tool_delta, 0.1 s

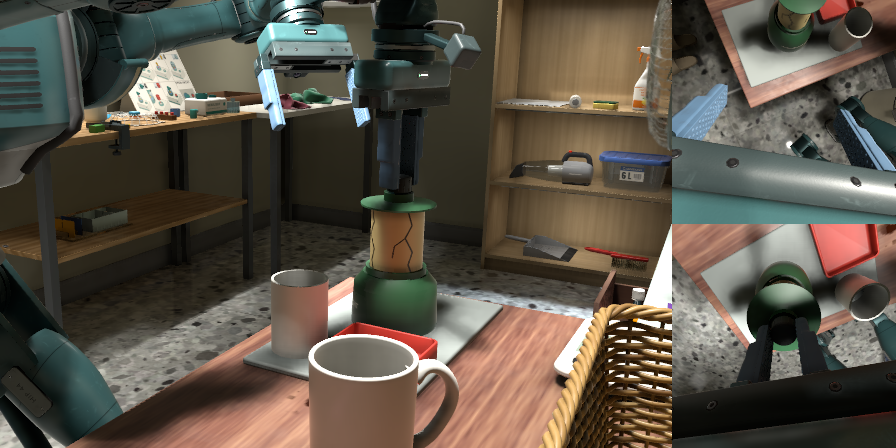R 71 140 785, 0 100 1, -66 0 -75, 25. L -17 96 941, 24 87 -43, -88 0 -48, 110. Camera 318, 0 24 97, 100 -2 0

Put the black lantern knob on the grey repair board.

R500500499500500439495 L500500500
